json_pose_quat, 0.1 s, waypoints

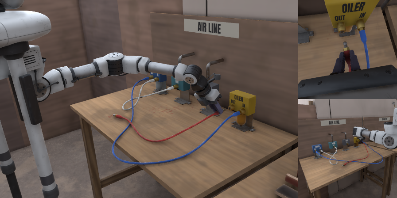R 759 -556 117, 43 -32 -84, -32 -93 19, 15. Camera -365 -1060 680, 73 58 -37, 60 -80 -8
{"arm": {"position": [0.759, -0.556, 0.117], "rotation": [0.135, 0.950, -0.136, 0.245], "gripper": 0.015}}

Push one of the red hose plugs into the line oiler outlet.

{"arm": {"position": [0.771, -0.559, 0.113], "rotation": [0.137, 0.950, -0.135, 0.248], "gripper": 0.000}}
